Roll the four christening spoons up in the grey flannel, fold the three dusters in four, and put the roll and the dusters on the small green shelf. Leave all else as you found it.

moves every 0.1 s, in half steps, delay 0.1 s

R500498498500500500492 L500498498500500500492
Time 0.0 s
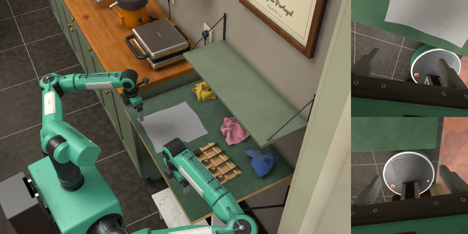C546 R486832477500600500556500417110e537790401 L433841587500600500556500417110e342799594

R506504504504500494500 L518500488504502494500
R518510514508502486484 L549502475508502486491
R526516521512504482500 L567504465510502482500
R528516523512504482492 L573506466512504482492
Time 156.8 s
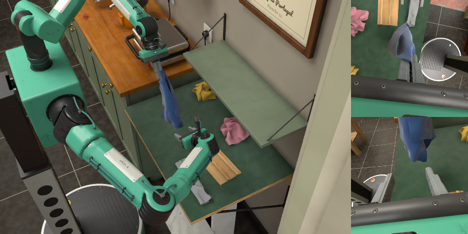C546 R492820533456546577586499550060e470769415 L470773574517592466411500455002e399696659

R496534482512510508500 L498486500512500504500
hold
R496498502500500500500
R496498504
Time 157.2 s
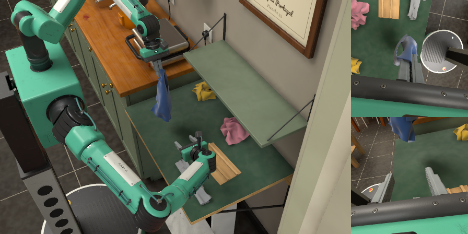C546 R492826529459538583590500545060e466772412 L470771573514595473411501455002e401692654

hold
hold
hold
R496496500
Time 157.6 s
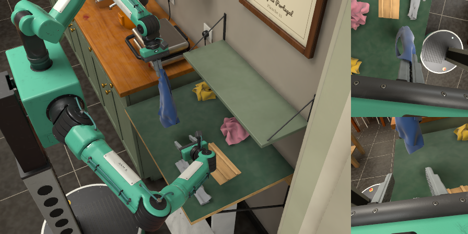C546 R492826529459538583589500545060e466772412 L470771573514595473411501455002e401692654

R494496502
hold
hold
hold
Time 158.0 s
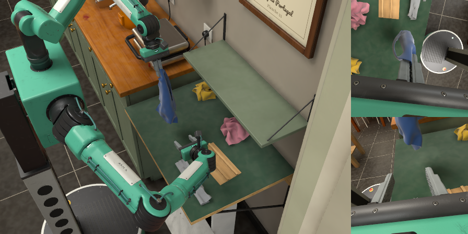C546 R492826529459538583589500545060e466772412 L470771574515595473411501455002e401692654

hold
hold
hold
hold
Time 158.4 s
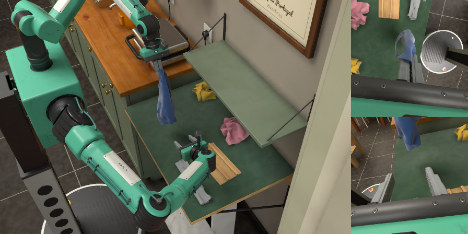C546 R492826529458538583589500545060e466772412 L470771574514595473411501455002e401692654

hold
hold
hold
hold
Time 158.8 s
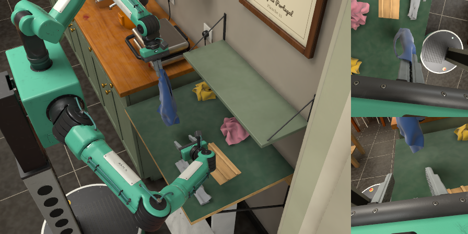C546 R492826529458538583589500545060e466772412 L470771574514595473411501455002e401692654

hold
hold
hold
hold
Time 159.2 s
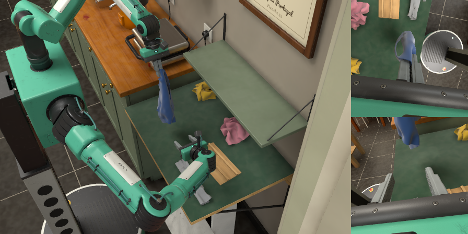C546 R492826529458538583589500545060e466772412 L470771574515595473411501455002e401692654

hold
hold
hold
hold
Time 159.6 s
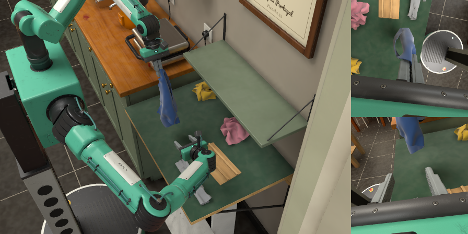C546 R492826529458538583589500545060e466772412 L470771574515595473411501455002e401692654

hold
hold
hold
hold
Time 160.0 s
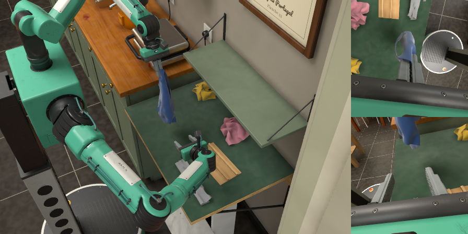C546 R492826529458538583589500545060e466772412 L470771574515595473411501455002e401692654

hold
hold
hold
hold
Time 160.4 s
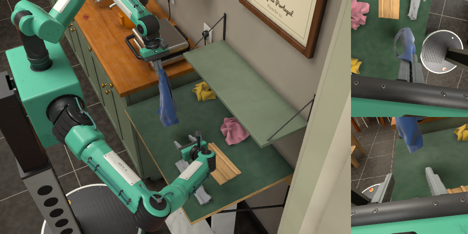C546 R492826529458538583589500545060e466772412 L470771574515595473411501455002e401692654

hold
hold
hold
hold
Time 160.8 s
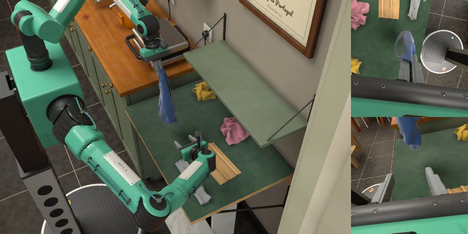C546 R492826529458538583589500545060e466772412 L470771574515595473411501455002e401692654

hold
hold
hold
hold
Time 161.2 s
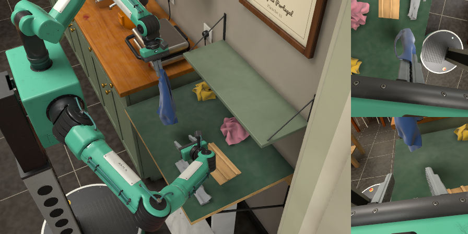C546 R492826529458538583589500545060e466772412 L470771574515595473411501455002e401692654

hold
hold
hold
hold
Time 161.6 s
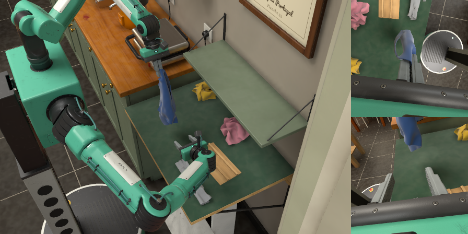C546 R492826529458538583589500545060e466772412 L470771574515595473411501455002e401692654

hold
hold
hold
hold
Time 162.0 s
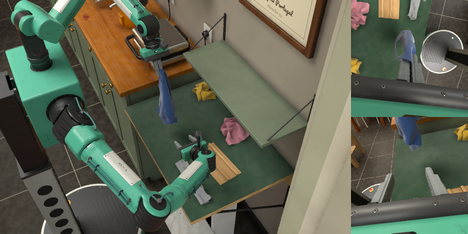C546 R492826529458538583589500545060e466772412 L470771574515595473411501455002e401692654

hold
hold
hold
hold
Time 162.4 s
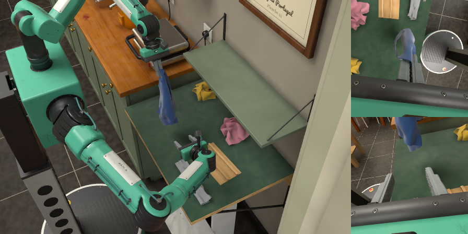C546 R492826529458538583589500545060e466772412 L470771574515595473411501455002e401692654

hold
hold
hold
hold
